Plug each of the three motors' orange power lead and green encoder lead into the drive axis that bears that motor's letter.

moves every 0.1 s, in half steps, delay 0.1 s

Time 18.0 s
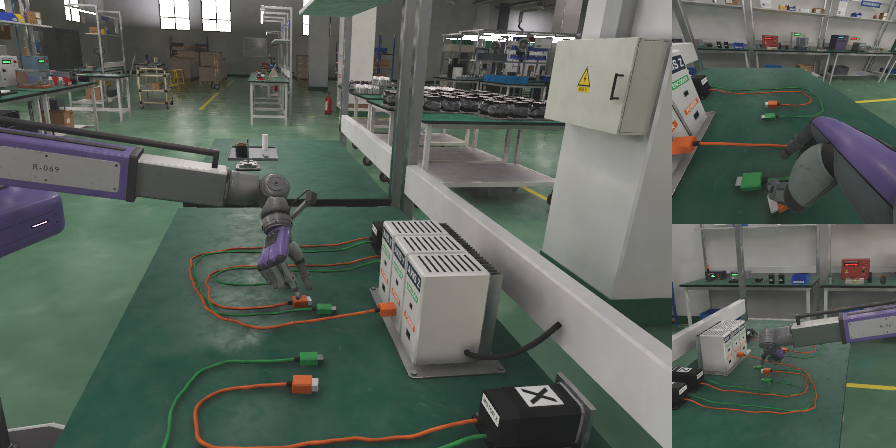C519 R487613476553582478462500408015t515524622i515571623m506537587r492531578l482532570e444570508

hold
R508504500500502500500
R519512500500506500500
R530522503500510500500
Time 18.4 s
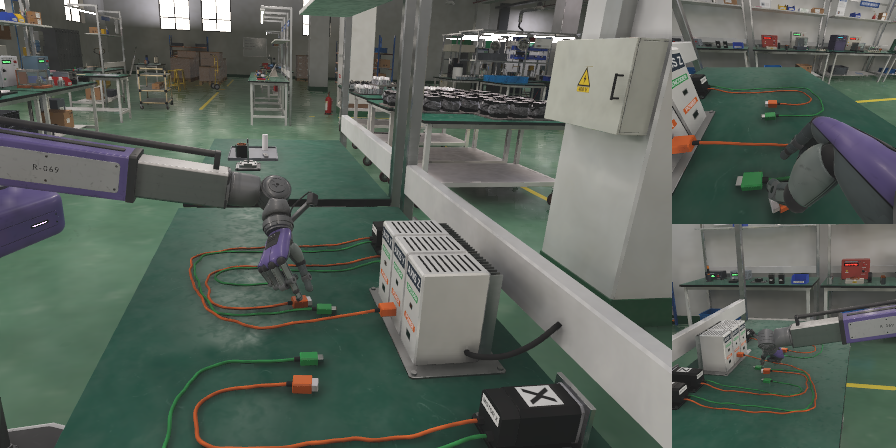C519 R488614475552582477461500408015t515524622i515571623m506537587r492531578l482532570e445570508

R535528504500512500500
R528532502
R515530500
R504520499
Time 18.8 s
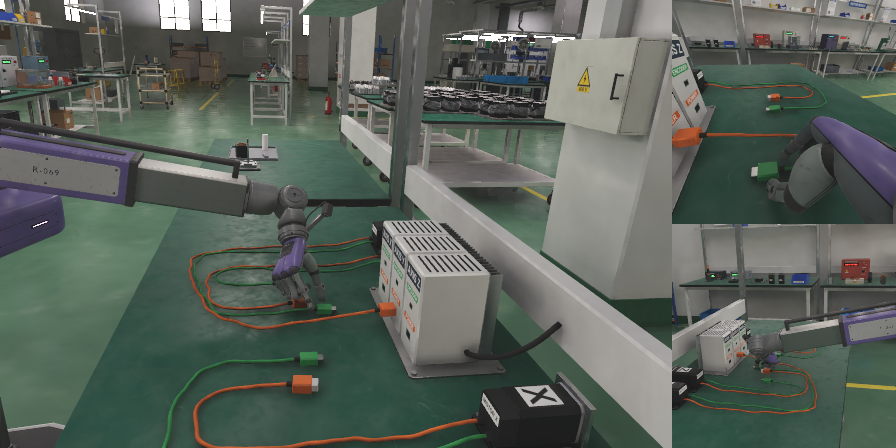C519 R494620476551582474455499411015t515524622i515571623m506537587r492531578l482532570e454575510

R500510500
hold
R499502498
Rt499504500i501493499
Rt499506500i501492499
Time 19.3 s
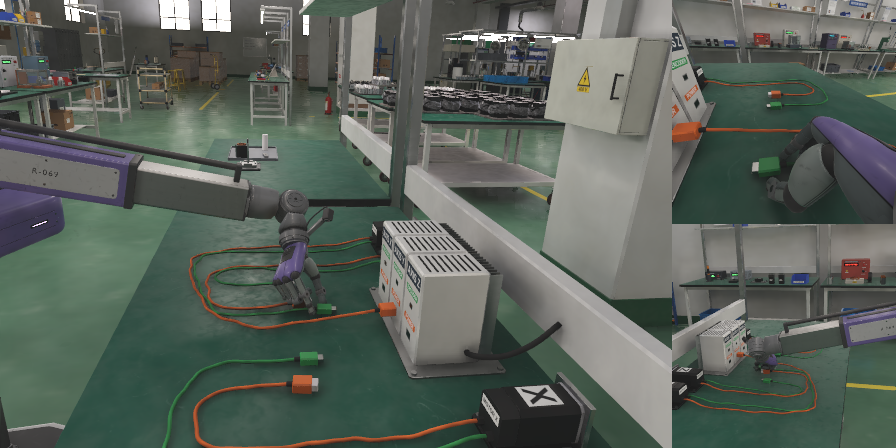C519 R495622476551582474455500411014t516524622i515570623m506537587r492531578l482532570e455578510

hold
Rt499505500i500499500
Rt498505500
Rt498505500
